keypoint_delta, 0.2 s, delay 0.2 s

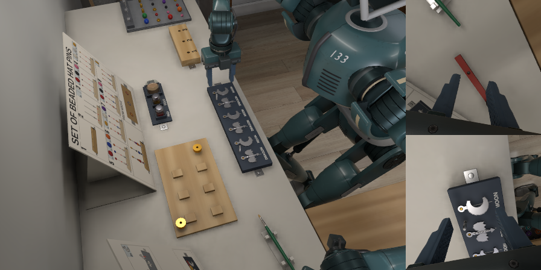R 34 769 846, 0 100 0, 96 0 27, 60. L 195 747 164, 0 100 0, 87 0 -49, 37. Base. Camera 843, -2 78 63, 100 3 0

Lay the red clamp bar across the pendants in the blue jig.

R500500500500500500500500500 L508519405503501534499501464 B500500500
